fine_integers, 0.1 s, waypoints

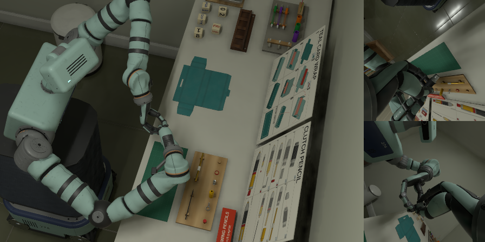R 532 -25 171, -21 69 -70, -43 58 70, 8, tips 13 27 105, 19 49 106, 4 47 106. L 521 -6 150, 89 -16 -43, 42 65 64, 10, tips 12 -25 105, 17 -48 105, 3 -48 105. Base. Camera 794 -969 1777, -11 52 -84, 97 24 2
53243,-2532,17064,7606,-27749,-12154,845,1276,2669,10461,1863,4871,10590,387,4677,10565,52114,-634,14998,9355,18036,3879,989,1243,-2544,10480,1740,-4829,10473,318,-4757,10465,0,0,0

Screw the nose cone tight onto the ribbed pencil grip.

53204,-2607,16995,-3675,-26021,-10273,0,1303,3312,10339,1752,4256,10450,400,4375,10437,52116,-575,15027,9257,18124,3806,21,1306,-4786,9675,1707,-3646,10040,379,-3929,10060,-4,15,-1
